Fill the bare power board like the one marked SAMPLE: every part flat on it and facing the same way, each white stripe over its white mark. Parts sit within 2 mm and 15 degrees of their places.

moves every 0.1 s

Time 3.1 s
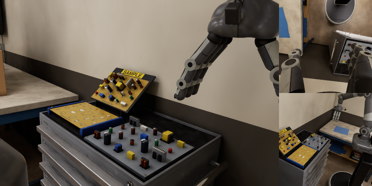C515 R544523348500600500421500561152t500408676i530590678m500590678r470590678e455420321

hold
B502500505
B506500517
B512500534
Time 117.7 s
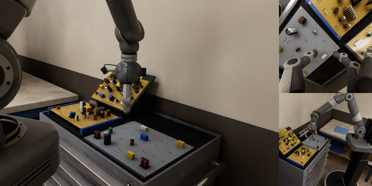C515 R494565454500599512498488599048t500463676i530625657m500535678r470625657e462433377

R551499472499476500500
R552500472498477500500
R552501472498477500500
R552502471498477499500
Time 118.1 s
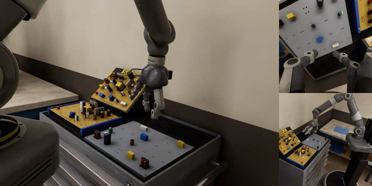C515 R517565440496600509463490592048t500463676i530625657m500535678r470625657e475434370

R551507472499477499500
R549515473499478499500
R543523476499480499500
R534527481499484499500
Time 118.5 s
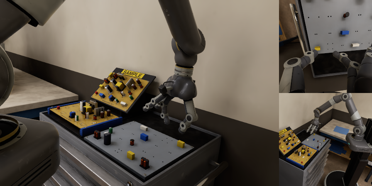C515 R536573428495600506435492576048t500463676i530625657m500535678r470625657e488440366

R523525487499489499500
R512519493499494499500
R505511497
hold
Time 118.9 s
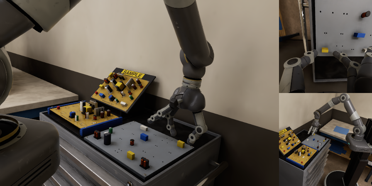C515 R541580425495600505429493570048t500463676i530625657m500535678r470625657e495446366

R500500500
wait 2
Rt500505500m500495500
hold
Rt500505500
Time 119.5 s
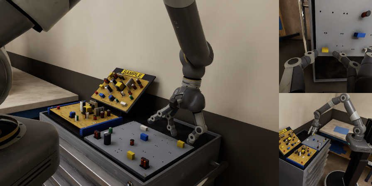C515 R541580425495600505429493570042t500466676i530625657m500531678r470625657e495446366

Rt500505500m500496500
Rt500501500m500499500
Rt500503499i500499501m500494499r500499501
Rt500503500i500499500m500497500r500499500
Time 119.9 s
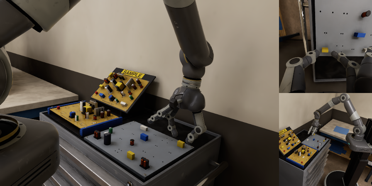C515 R541580425495600505429493570036t500469676i530625657m500528678r470625657e495446366

Rt500504499i500499501m500495499r500499501
Rt500502501i500500499m500500501r500501499
Rt500503499i500502498m500495499r500502498
R500502500t500500501i500503497m500501501r500502498
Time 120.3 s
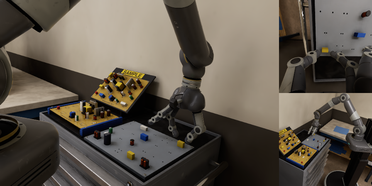C515 R541580425495600505429493570029t500472676i530621660m500525678r470623659e495446366

R500504500i500503497r500503497
R499507500
R499510500
R500511500i500503497m500501500
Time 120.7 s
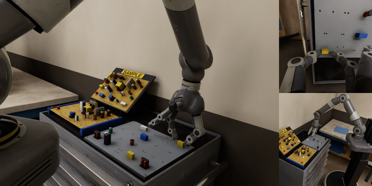C515 R541583425495600505429493570030t500472676i530620661m500525678r470622659e496447367

R501508500501500500500
R500505500i500503497
Ri500503497
Ri500503497
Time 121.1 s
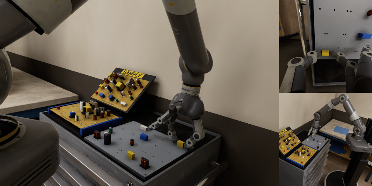C515 R541585425495600505429493570031t500472676i530618663m500526678r470622659e497448368

Ri500503497
Ri500503497
Rt500506500i500508493m500495500r500502498
hold
Rm500495500
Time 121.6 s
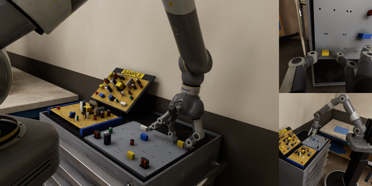C515 R541585425495600505429493570024t500475676i530620662m500523678r470622660e497448368

Rt500506500m500495500r500503497
Rt500502499m500497499
Rt500507497i500500499m500490496r500501499
Rt500511496i500496503m500483493r500497502
Rt500512495i500493506m500481492r500493505
